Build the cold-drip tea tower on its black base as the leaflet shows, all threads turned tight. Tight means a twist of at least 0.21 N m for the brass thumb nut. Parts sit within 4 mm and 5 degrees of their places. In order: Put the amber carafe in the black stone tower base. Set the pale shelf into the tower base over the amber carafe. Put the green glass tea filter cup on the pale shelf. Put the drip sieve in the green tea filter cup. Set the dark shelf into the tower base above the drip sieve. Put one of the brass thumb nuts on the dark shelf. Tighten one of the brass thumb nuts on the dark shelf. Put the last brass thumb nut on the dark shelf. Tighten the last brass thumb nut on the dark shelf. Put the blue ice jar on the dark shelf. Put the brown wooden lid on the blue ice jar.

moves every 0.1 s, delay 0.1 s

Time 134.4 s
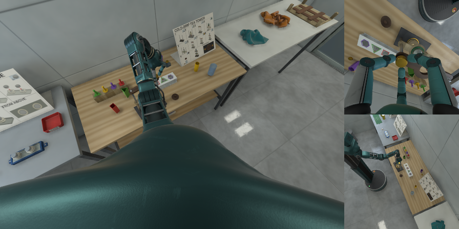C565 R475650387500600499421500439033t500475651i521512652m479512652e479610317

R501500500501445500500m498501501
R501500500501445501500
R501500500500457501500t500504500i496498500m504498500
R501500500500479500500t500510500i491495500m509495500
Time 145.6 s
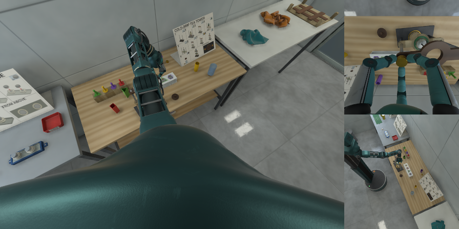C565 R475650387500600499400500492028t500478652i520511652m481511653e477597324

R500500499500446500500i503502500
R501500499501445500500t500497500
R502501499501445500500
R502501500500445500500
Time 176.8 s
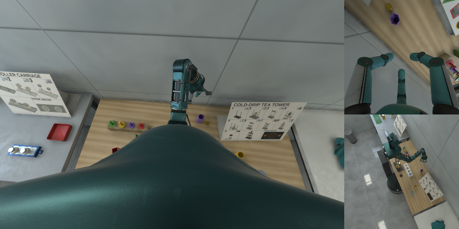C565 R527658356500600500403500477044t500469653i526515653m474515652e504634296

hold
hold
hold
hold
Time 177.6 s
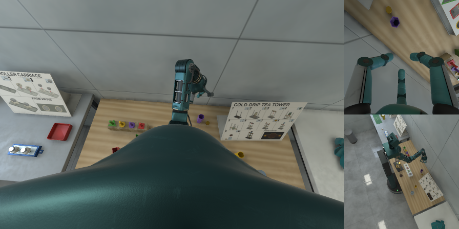C565 R531659355500600500402500483044t500469653i526515653m474515652e506634295

R530507483500516500500
R530510483500517499500
R529514483500517499500
R527516484500516500500
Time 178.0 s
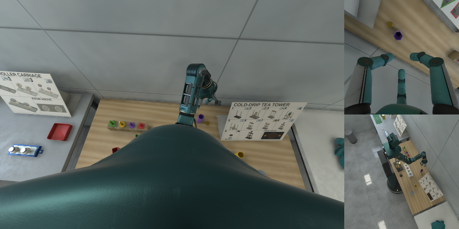C565 R543661348500600500400500504044t500469653i526515653m474515652e511635292

R526518485500516500500
R524518486500516499500
R520519488500515499500
R516518489500513500500
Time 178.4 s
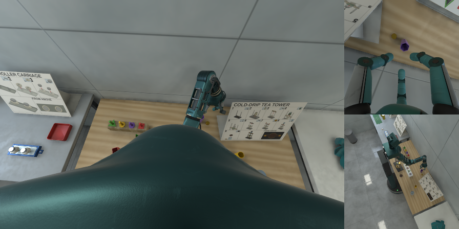C565 R554669341500600500404500528044t500469653i526515653m474515652e515636289

R512516492500511500500
R508513494500508500500
R504507497499505500500
R502503498
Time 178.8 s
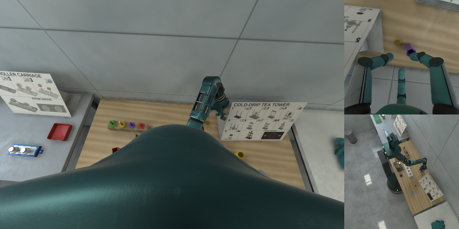C565 R560676338500600501410500543044t500469653i526515653m474515652e517637288

hold
hold
hold
R503511501501500499500
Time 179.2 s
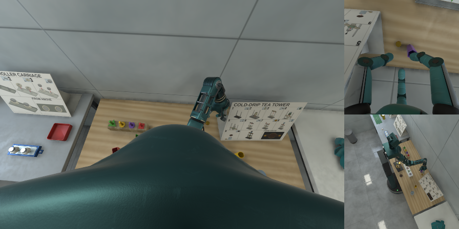C565 R560676337500600500411500545044t500469653i526515653m474515652e518637288

R507523503
R508534502
R507540502
R505547501
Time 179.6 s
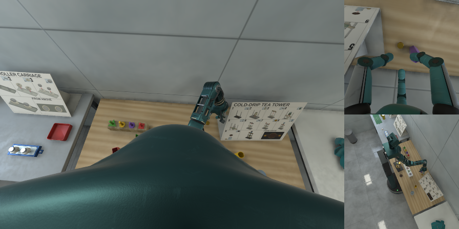C565 R563687338500600500411500545044t500469653i526515653m474515652e518637287

R504548501
R502545501
R501540501
R500533500
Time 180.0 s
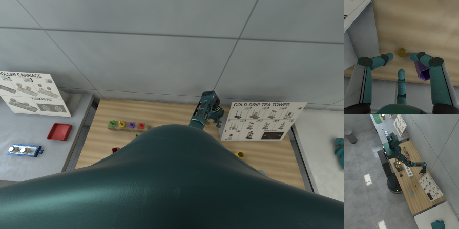C565 R564707338500600500411500545044t500469653i526515653m474515652e519636288

R500526500
R500518501
R500513501
R500508500
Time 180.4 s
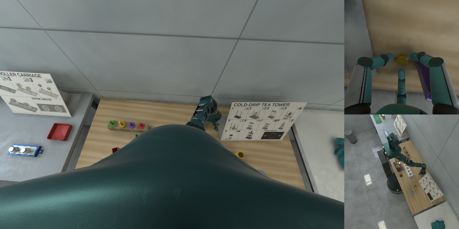C565 R564717338500600500411500545044t500469653i526515653m474515652e521634292

hold
R500501499
hold
hold
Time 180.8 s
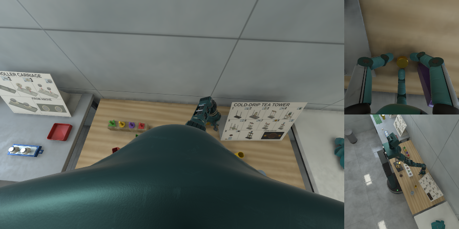C565 R564719338500600501411500545044t500469653i526515653m474515652e521633293

hold
Rt500503500i497498500m502499501
Rt500506500i495497500m504498501
Ri495497500m504498500
Rt500506500i495497500m506497500
Rt500505500i495497500m506497500
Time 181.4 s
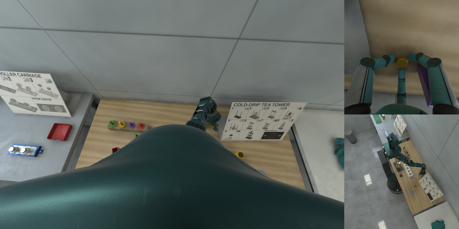C565 R564719338501600501411500545035t500475653i522513653m477513653e521633293

Rt500505500i495497500m505497500
Rt500505500i495497500m506497500
Rt500505500i499499499m501499499
Rt500503499i495497498m505497498
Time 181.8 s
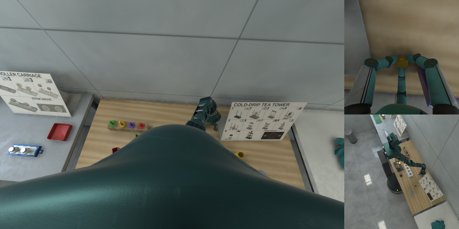C565 R564719338501600501411500545025t500480653i519511654m482511654e521633293

Rt500507496i488493494m511494494
Rt500511494i483490491m517490491
Rt500509496i486492493m514492493
hold
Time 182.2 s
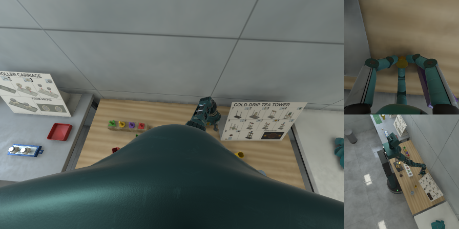C565 R564719338500600500411500545022t500482652i517510653m483510653e521633293

hold
R500491500m513493494
R500482500
R500473500500498500500
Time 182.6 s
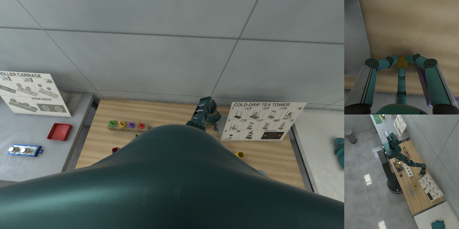C565 R564717338501600501411500545022t500482652i517510653m483510653e521633292

R499467500500496500500
R497458501500492500500t500509496i486492493m514492493
R494452502499488500500t500511495i484491492m515492492
R489448504499485500500t500512494i483490491m517491491
